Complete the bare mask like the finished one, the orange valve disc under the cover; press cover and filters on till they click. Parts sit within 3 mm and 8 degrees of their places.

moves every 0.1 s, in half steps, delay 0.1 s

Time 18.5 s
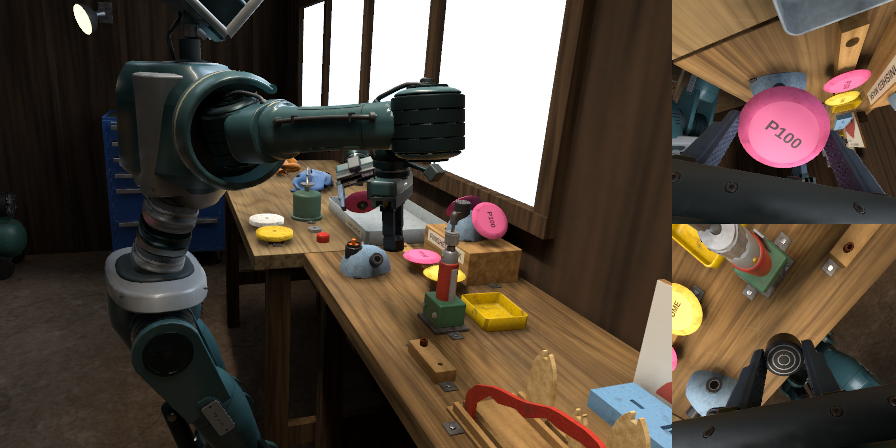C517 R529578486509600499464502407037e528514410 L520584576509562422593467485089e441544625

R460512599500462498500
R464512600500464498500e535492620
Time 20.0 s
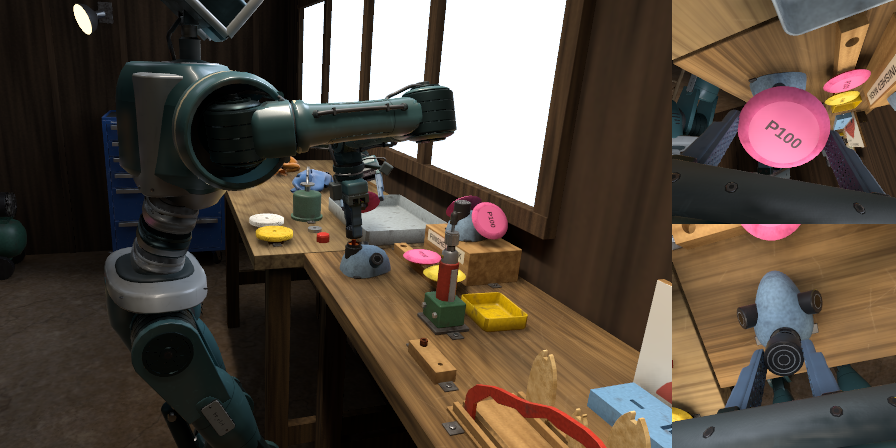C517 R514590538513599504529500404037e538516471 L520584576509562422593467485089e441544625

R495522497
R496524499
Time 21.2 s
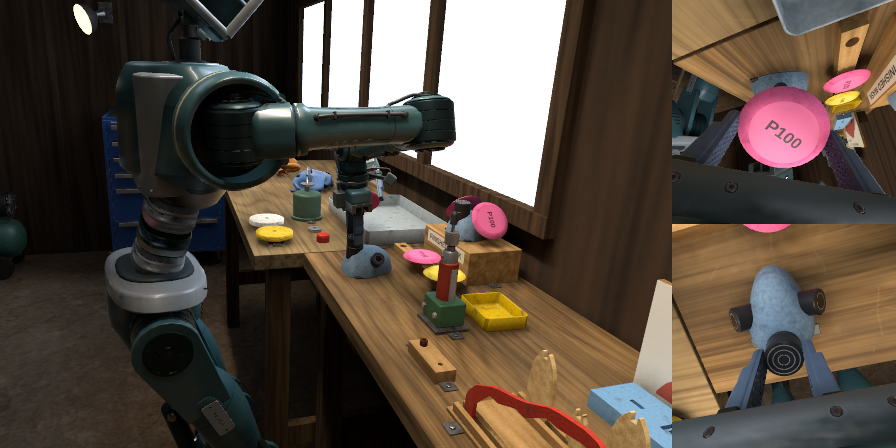C517 R515595538506600502529500404037e539520470 L520584576509562422593467485089e441544625

R500502500
hold
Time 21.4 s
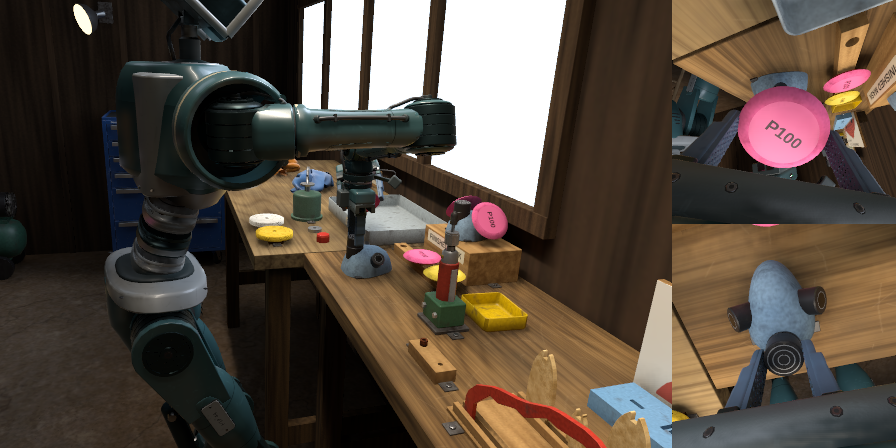C517 R515595538500600501529501404037e539522470 L520584576509562422593467485089e441544625

hold
R500510500
R500518500
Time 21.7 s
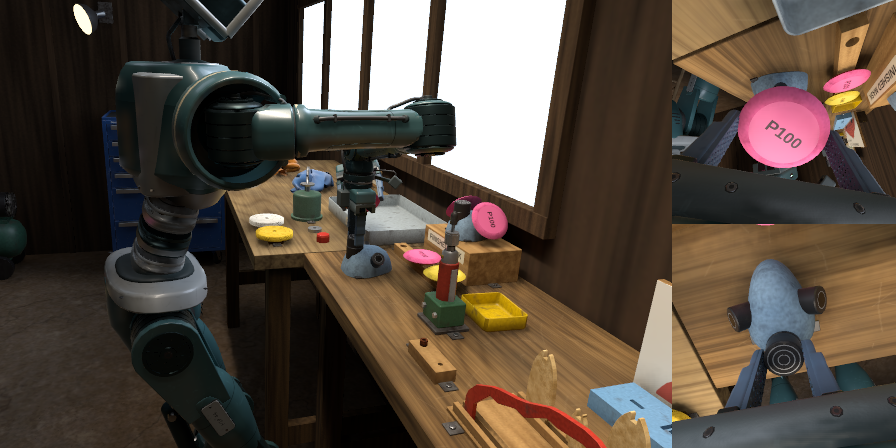C517 R515595538500600501529500404037e539522470 L520584576509562422593467485089e441544625

R500526500
R500532500498500501500
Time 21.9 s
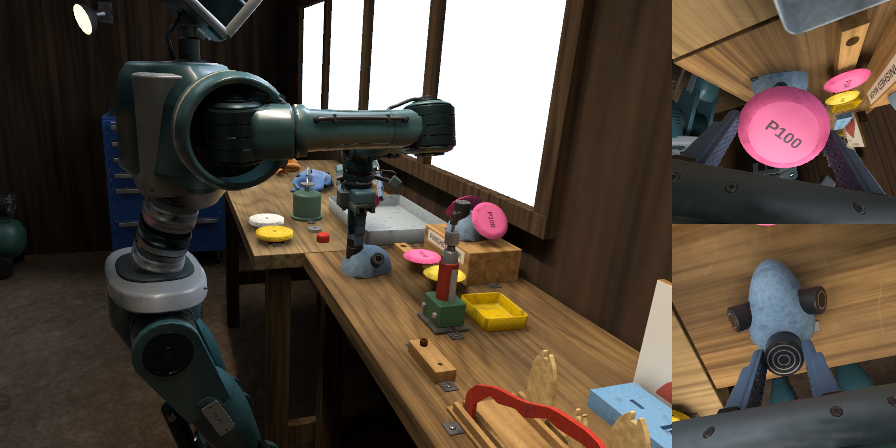C517 R515595538500600501529501404037e539522470 L520584576510562422593467485089e441544625

hold
hold
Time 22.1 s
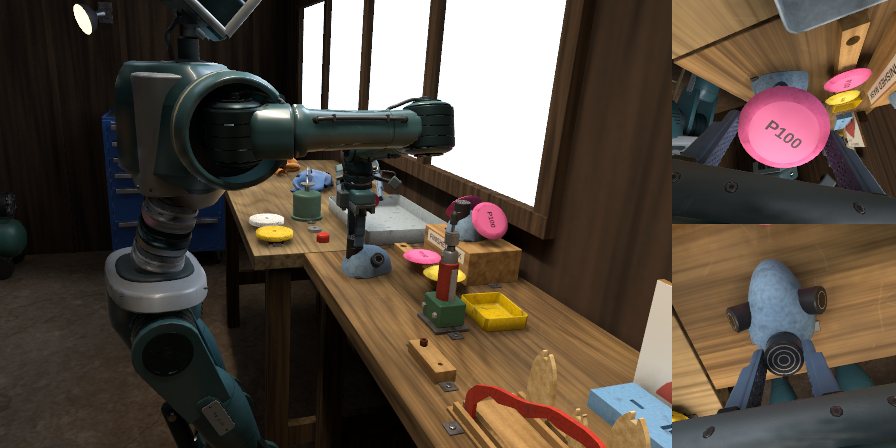C517 R515596538500600500529500404038e539522470 L519584576510562422593467485089e441544625

R500528498
hold
R500526500
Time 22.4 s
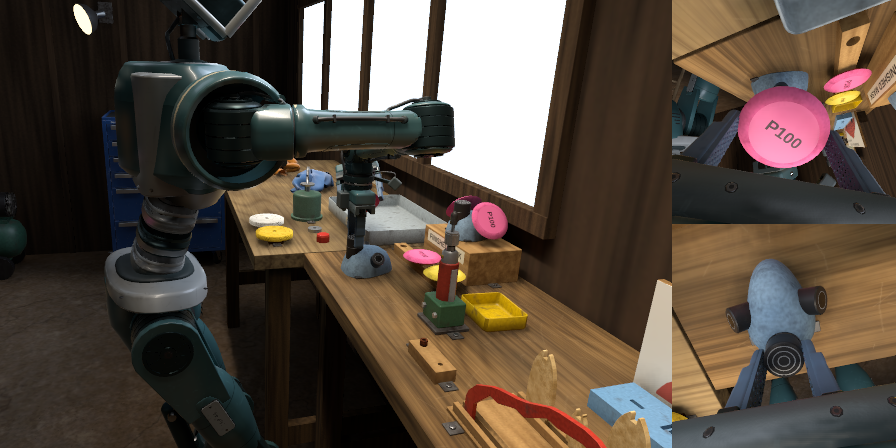C517 R515596538500600500529500404037e539522470 L519584576510562422593467485089e441544625

R500518500
R500510500
R500500500
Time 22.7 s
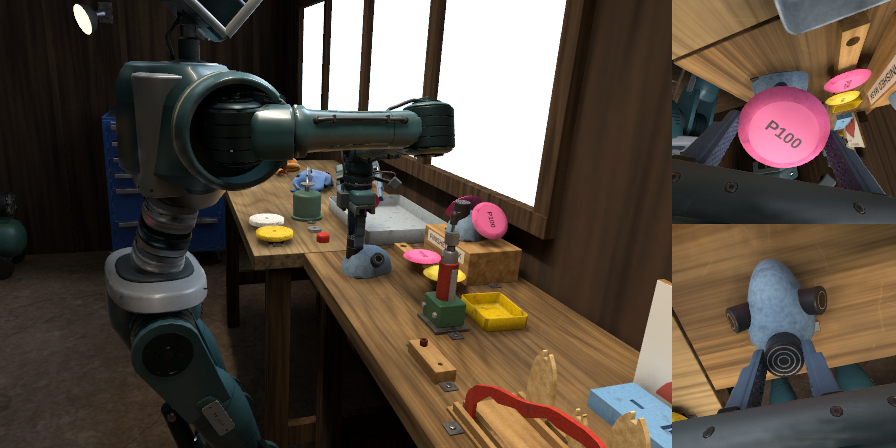C517 R515596538500600500529500404037e539522470 L520584576510562422593467485089e441544625

R500492500
hold
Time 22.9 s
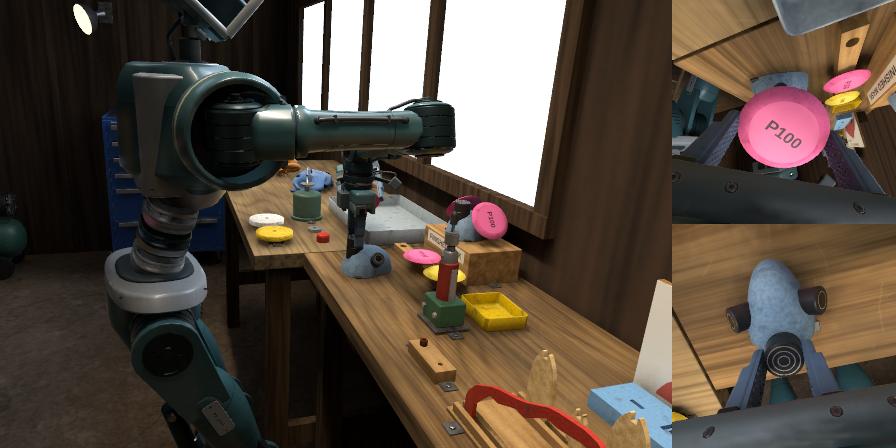C517 R515596538500600500529500404037e539522470 L520584576509562422593467485089e441544625

R500494500
hold
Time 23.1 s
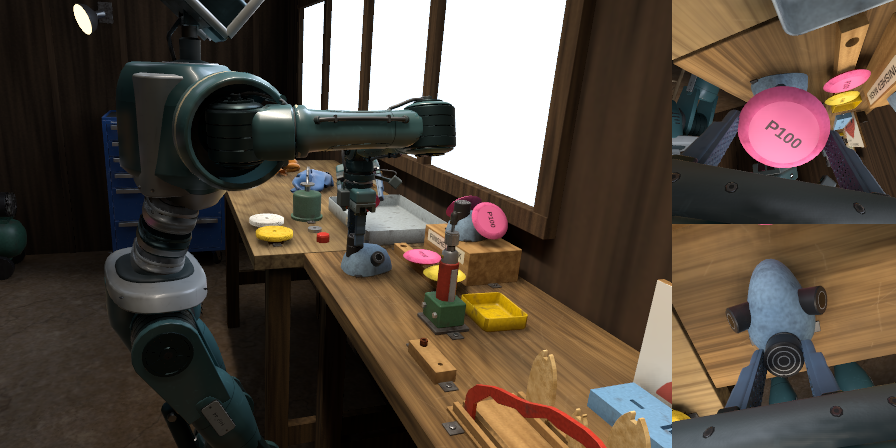C517 R515595538500600500529500404037e539522470 L520584576509562422593467485089e441544625

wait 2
R500496502500502500500
R501494504500506500500
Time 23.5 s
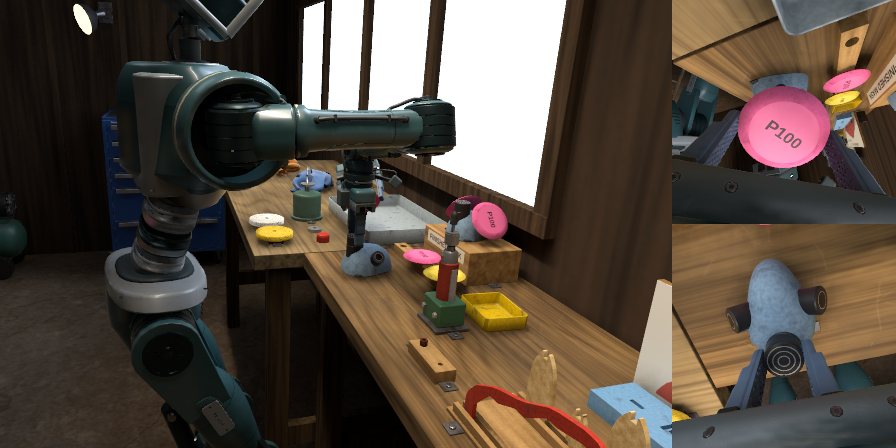C517 R515595538500600500528500404037e539522470 L520584576509562422593467485089e441544625

R500496506500514500500
R499500506500520500500
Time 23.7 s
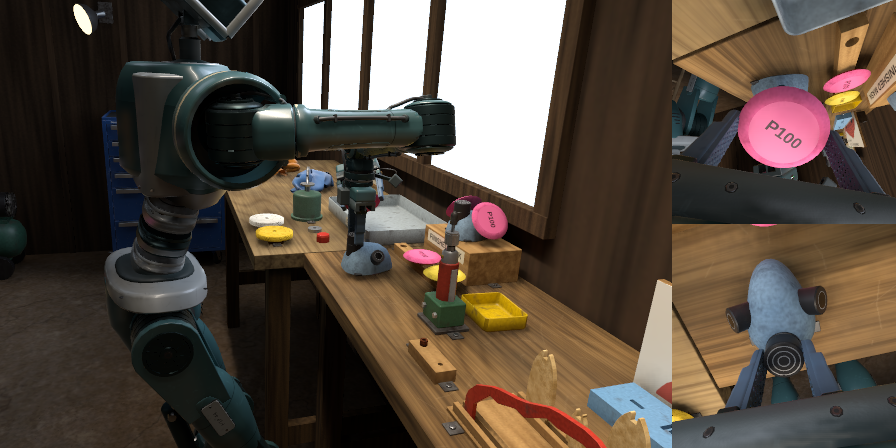C517 R515594539500600500524500403037e539521471 L520584576509562422593467485089e441544625

R497502503500522498500
R497502503500518498500
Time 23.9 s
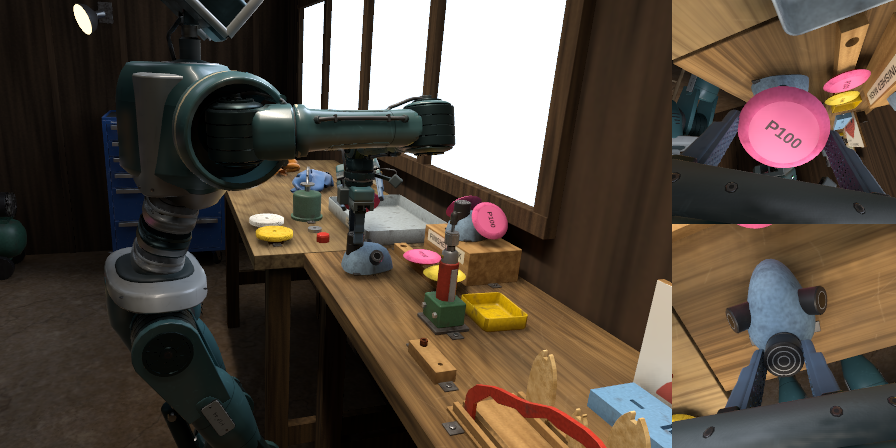C517 R515594539500600500518500402037e539521471 L520584576509562422593467485089e441544625

R500506502500510500500
R500510502
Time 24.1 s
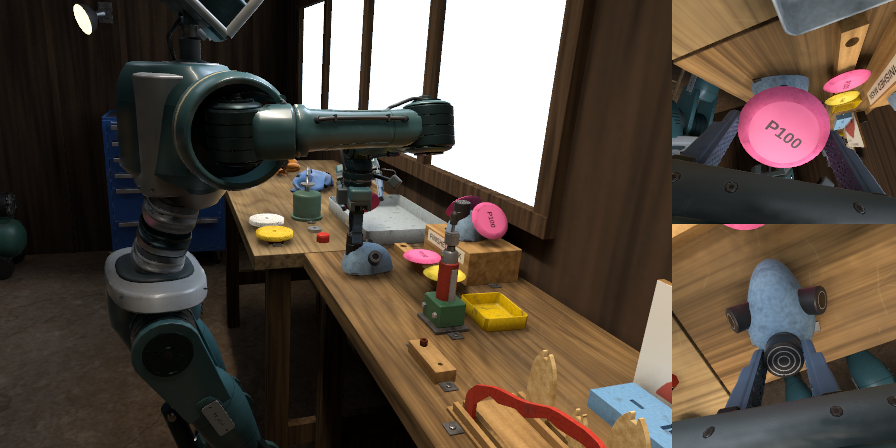C517 R515595540500600500512500401037e539521471 L520584576509562422593467485089e441544625

R500510500
hold
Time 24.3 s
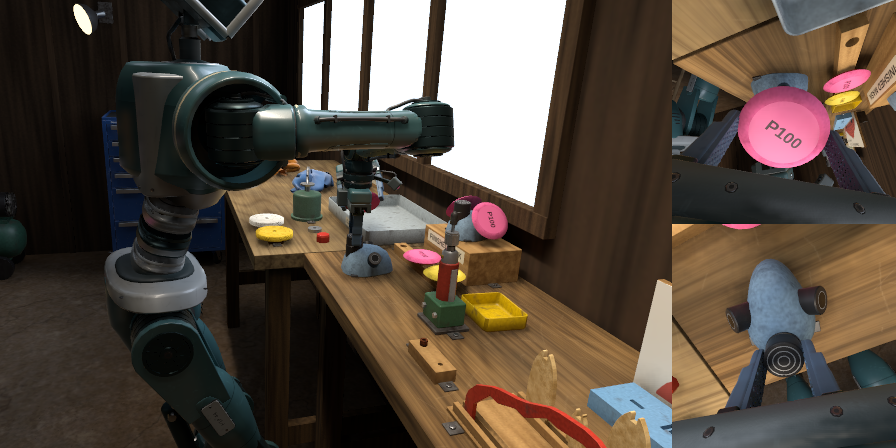C517 R515596540500600500512500401037e539522472 L520584576509562422593467485089e441544625

hold
R502502500500500500522
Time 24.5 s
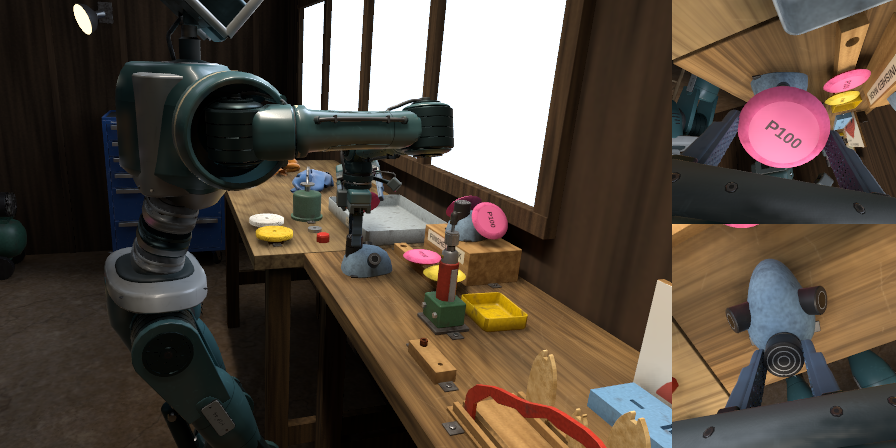C517 R515596540500600500512500401037e539522472 L520584576509562422593467485089e441544625

hold
R500500500
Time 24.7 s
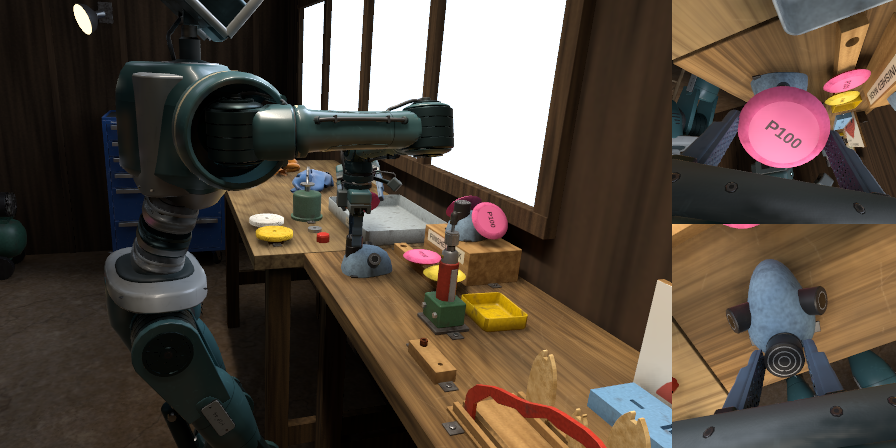C517 R515596540500600500512500401045e539522472 L520584576509562422593467485089e441544625

hold
hold
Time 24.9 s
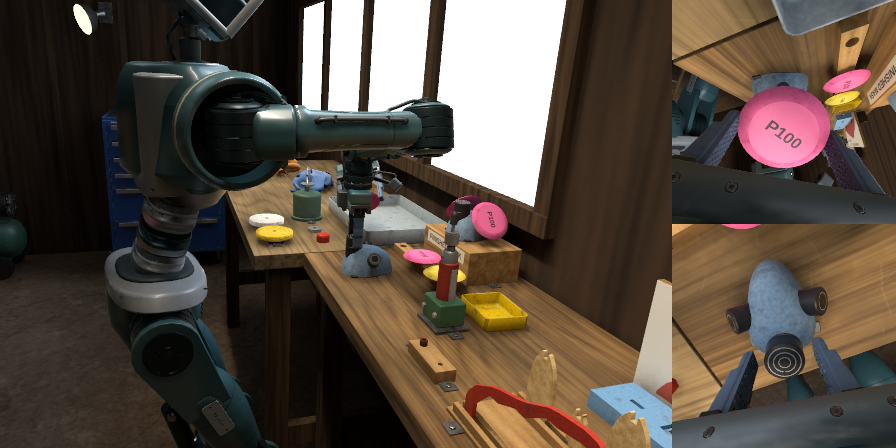C517 R515596540500600500512500401059e539522472 L520584576509562422593467485089e441544625

hold
R500492500
R500476500
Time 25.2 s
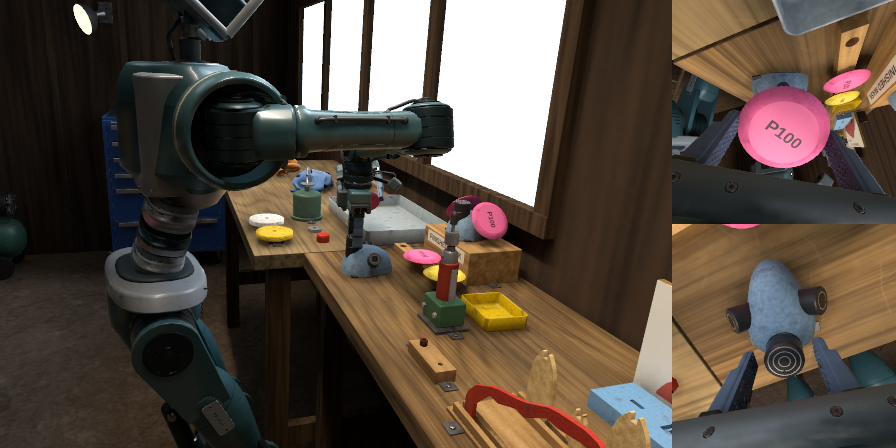C517 R515595540500600500512500401059e539522472 L520584576509562422593467485089e441544625

R520464503500504500540
R551466509500510500540
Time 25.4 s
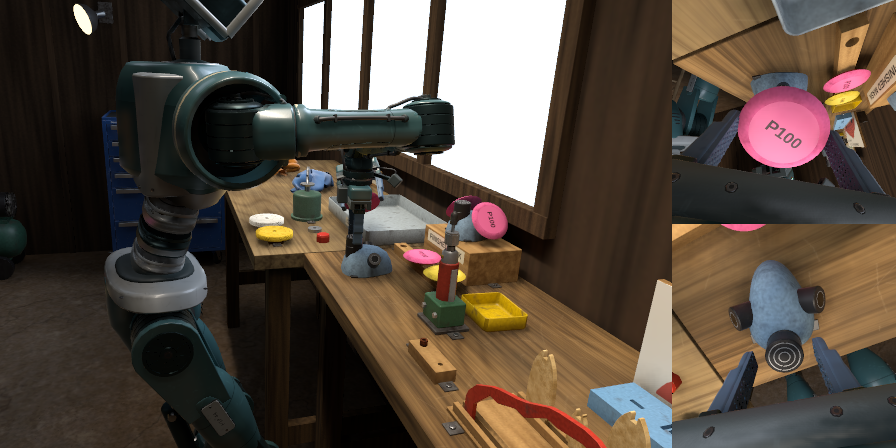C517 R516592540500600500511500401064e539520471 L520584576509562422593467485089e441544625

R583480513500516500537
R605498516500518500500e501500496
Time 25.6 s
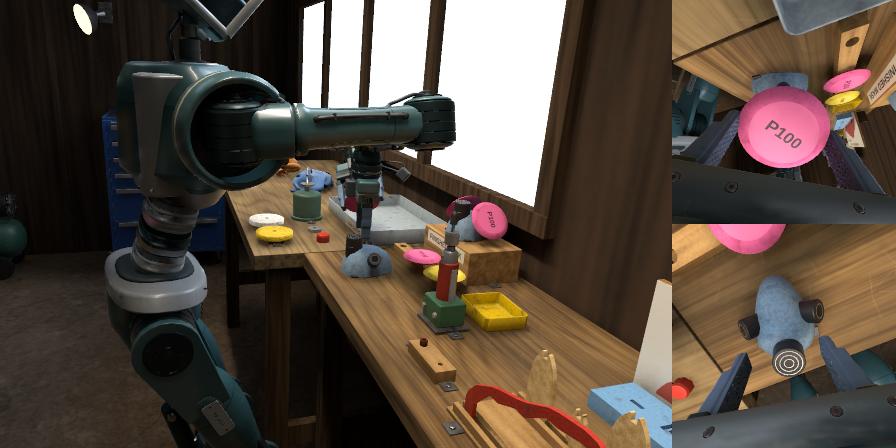C517 R524589541500600500506500400082e539520470 L520584576510562422593467485089e441544625

R613510516500520500500
R613512518500520500500
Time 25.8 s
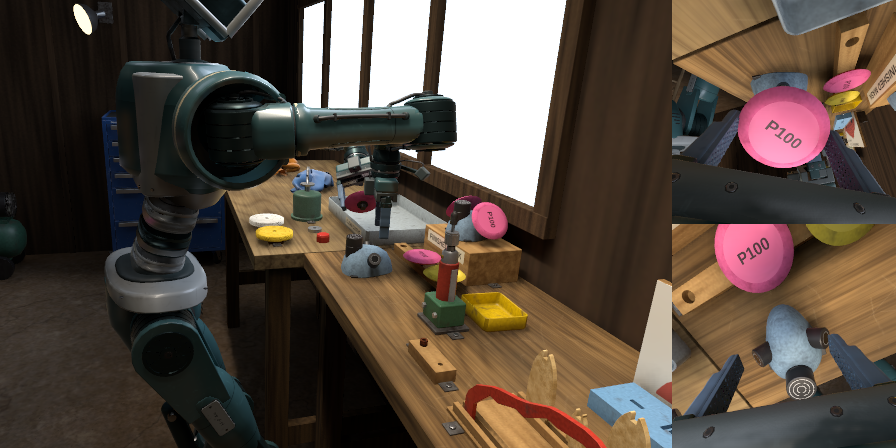C517 R536590543499600500499500400100e539520470 L520584576510562422593467485089e441544625

R607516519500518498500
R593526515500516498500
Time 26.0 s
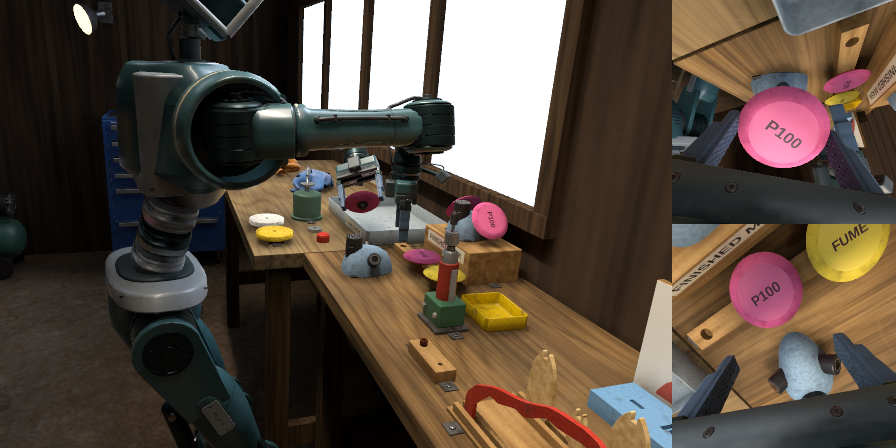C517 R545591544499600500493500400101e539521471 L520584576510562422593467485089e441544625

R565536510500512498500
R532542506
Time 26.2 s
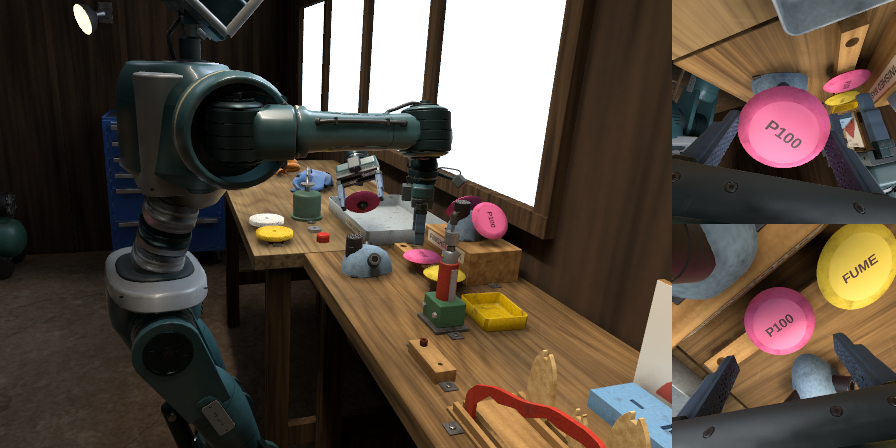C517 R554594546499600500488500401101e538524474 L520584576510562422593467485089e441544625

R508534502
R500518502
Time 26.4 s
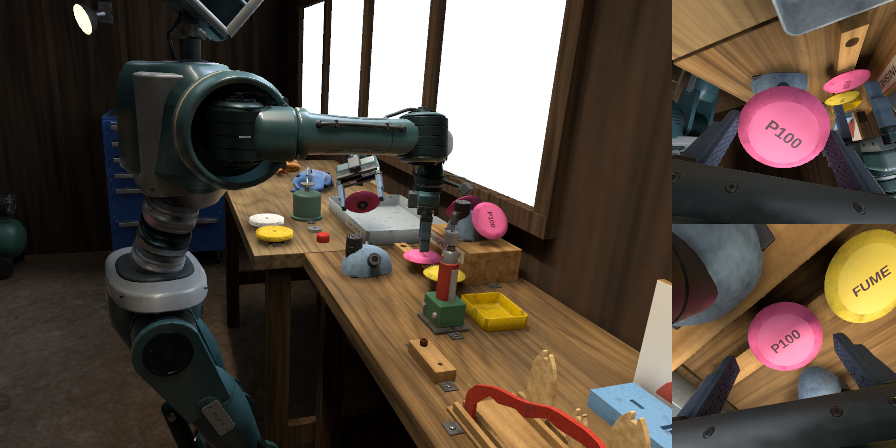C517 R556599546500600500486500401101e538527476 L520584576509562422593467485089e441544625

R498504500500500500500
hold
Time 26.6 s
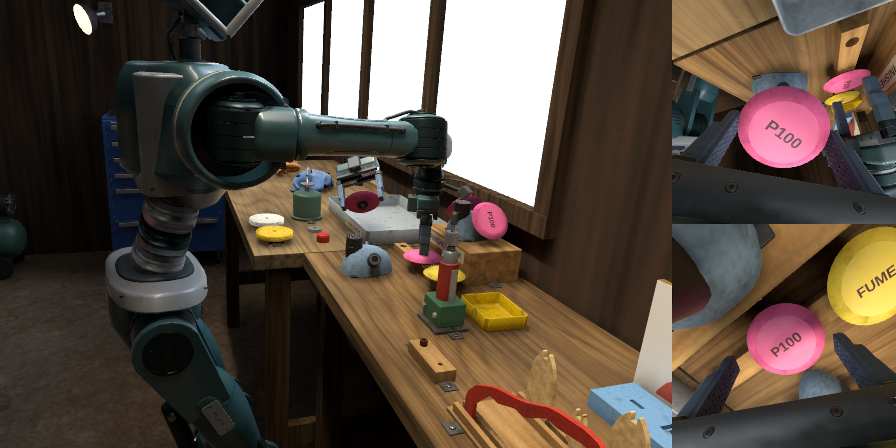C517 R556599546500600500486500401101e538528476 L520584576509562422593467485089e441544625

R500500500
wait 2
R500508498
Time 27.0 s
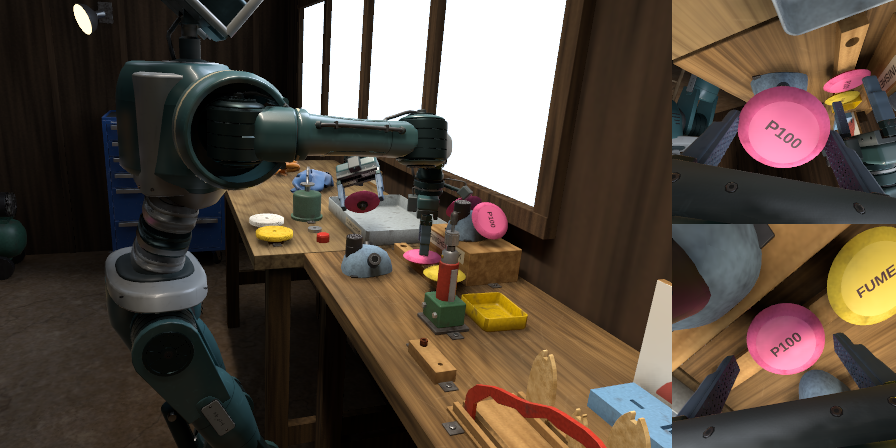C517 R556599546500600500486500401101e538528476 L520584576509562422593467485089e441544625

R500518498
R501528496
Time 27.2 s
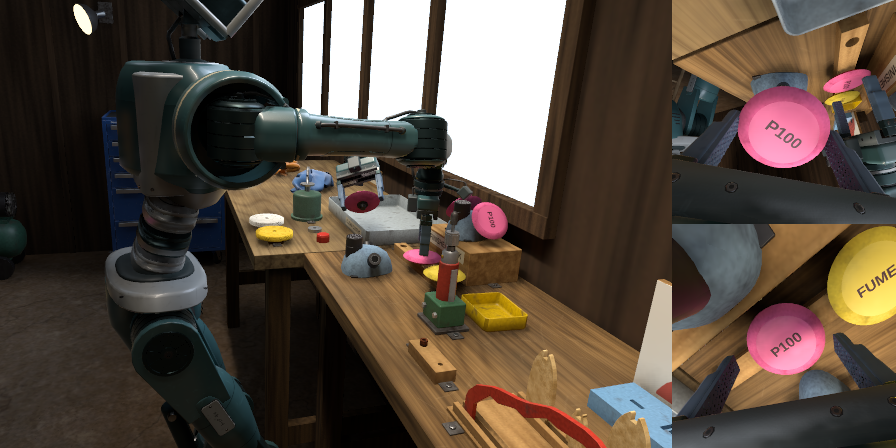C517 R556600546500600500486500401101e538528476 L520584576509562422593467485089e441544625

R500532498
R499526498
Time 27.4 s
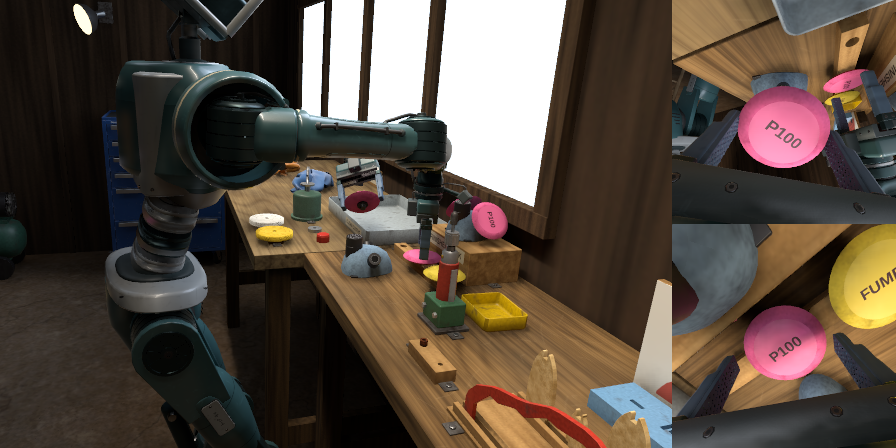C517 R556603546500600500486500401101e537530476 L520584576509562422593467485089e441544625

R498518500
R500508500
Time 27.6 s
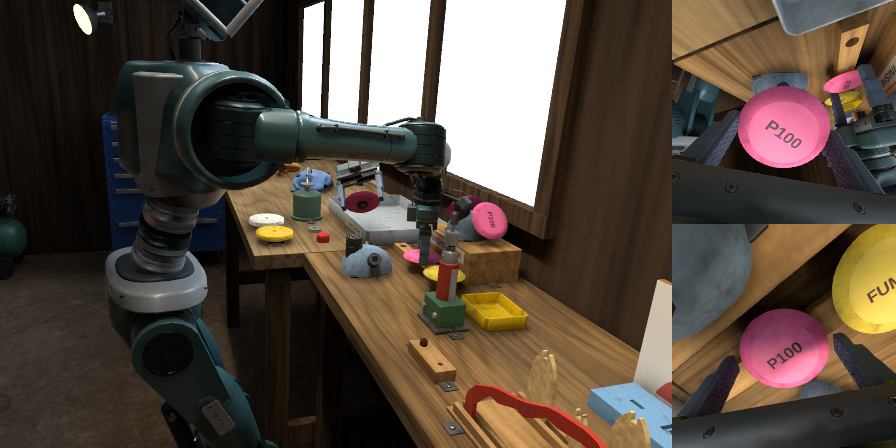C517 R556606546500600500486500401101e537531476 L520584576509562422593467485089e441544625

hold
hold
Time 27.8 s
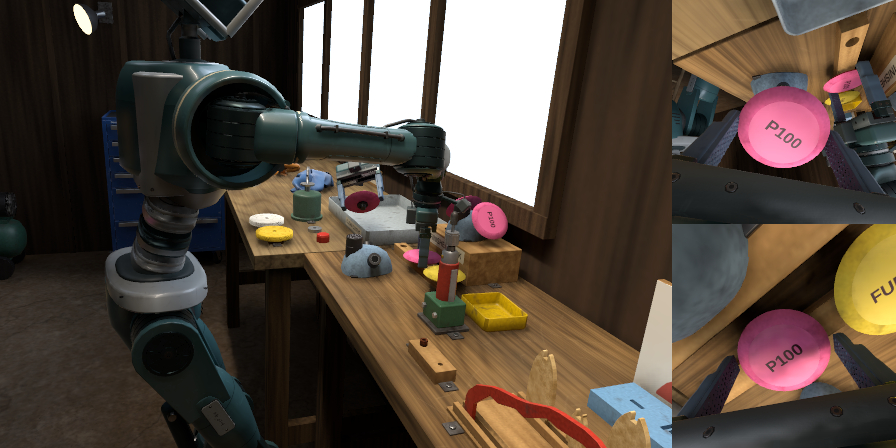C517 R556607546500600500486500401101e537532476 L520584576509562422593467485089e441544625

R500500500500500500460
R500500500500500500460
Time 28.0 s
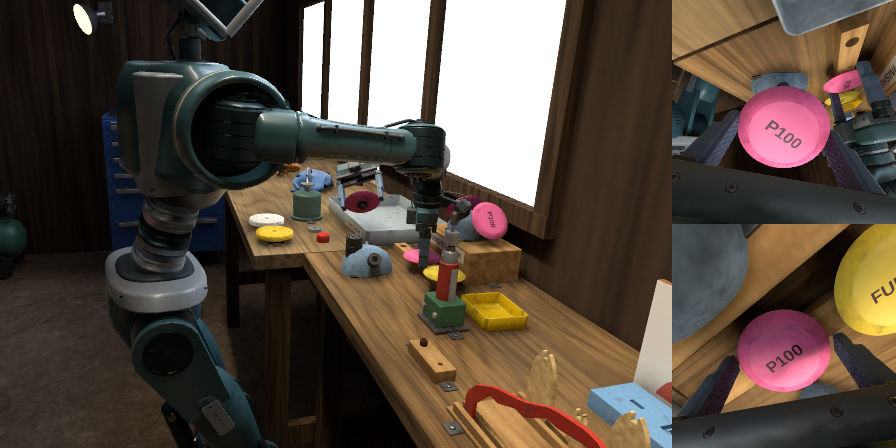C517 R556607546500600500486500401097e537532476 L520584576509562422593467485089e441544625

R500500500500500500460
R500500500500500500490
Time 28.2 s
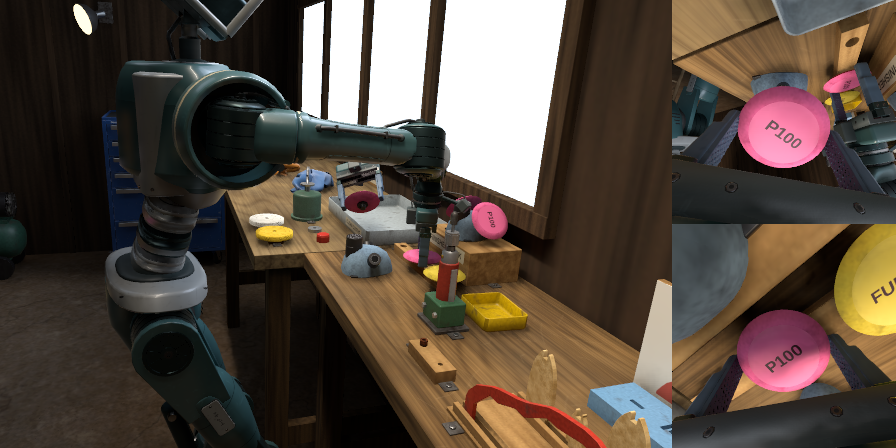C517 R556607546500600500486500401090e537532476 L520584576509562422593467485089e441544625

R500500500500500500490
R500500500500500500490
R500500500500500500490
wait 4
R502484500 L502506492
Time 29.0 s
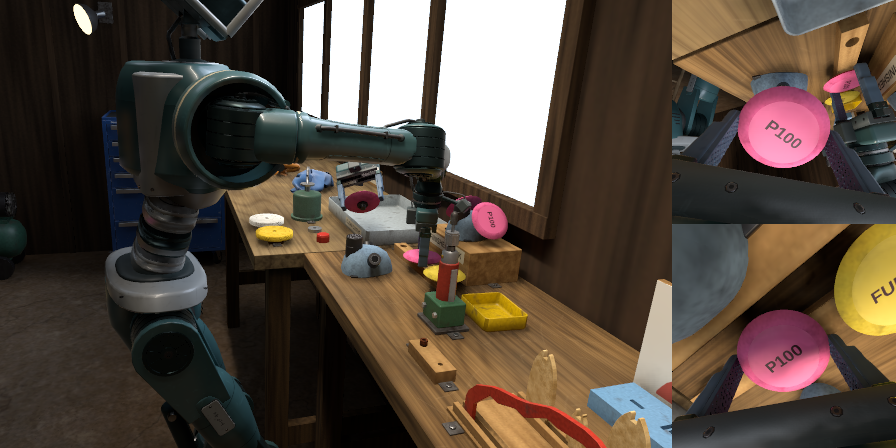C517 R556607546500600500486500401089e537532476 L520584576509562422593467485089e441544625

R500468500 L502514482
R493448494505506503500 L503530464
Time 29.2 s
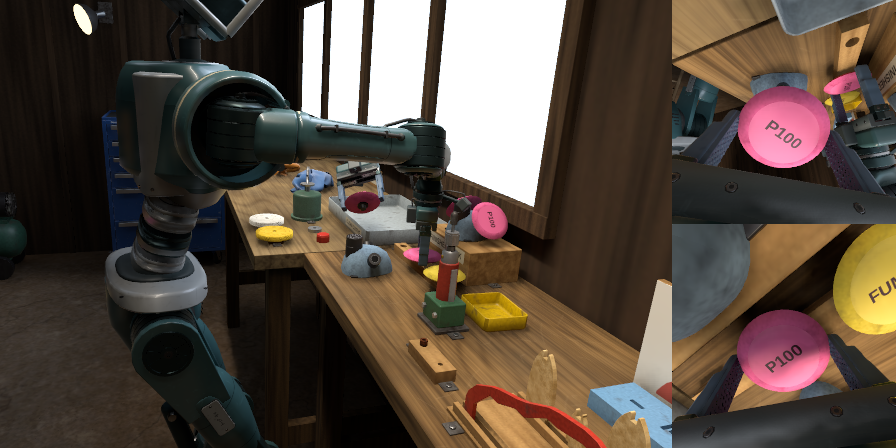C517 R556605546500600500486500401089e537531476 L520585575509562422593467485089e441544625

R483440485511512507500 L504540452
R477444478518518511500 L504546445
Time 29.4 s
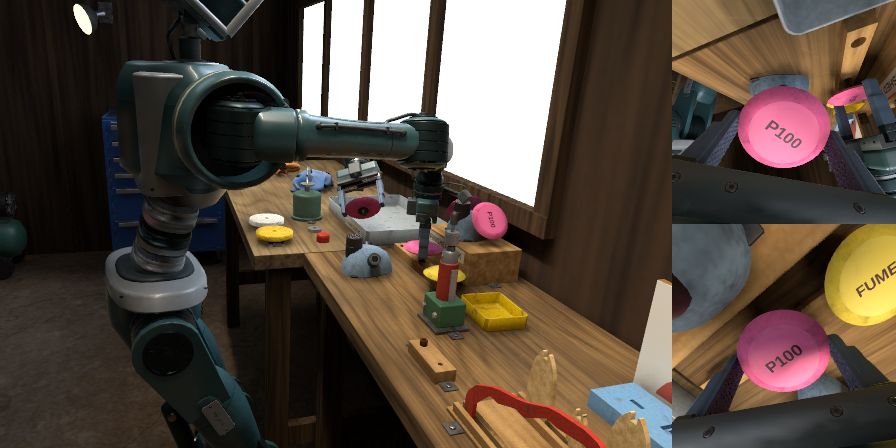C517 R555599545499600502484502401089e538529474 L520588571509562422593467485089e441545625

R472462472521522514500 L504544452
R470478472523524516500 L503536464
